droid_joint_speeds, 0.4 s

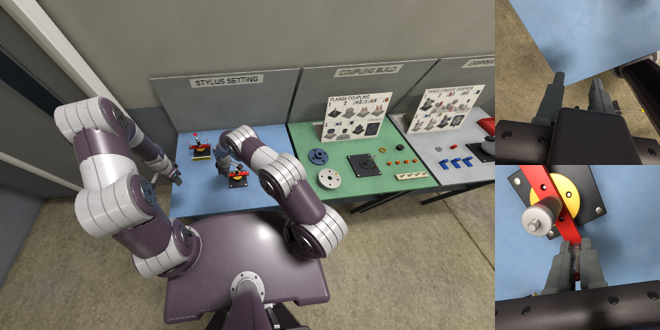R joints -33 65 23 63 0 29 -42, 452 67 951, 0 0 -100, -97 26 0, 13. L joints 19 24 35 105 0 16 -53, 373 298 1081, 1 0 -100, -56 -83 0, 34. Torso joints 934. Base. Camera 10 -4 1793, 50 -5 -86, -11 -99 0

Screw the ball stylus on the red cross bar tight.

[0.00, 0.02, -0.01, -0.03, 0.02, 0.04, 2.05, 1.00, 0.00, 0.00, 0.00, -0.01, 0.00, 0.00, -0.01, 0.64, 0.000, 0.000, 0.000, 0.000]
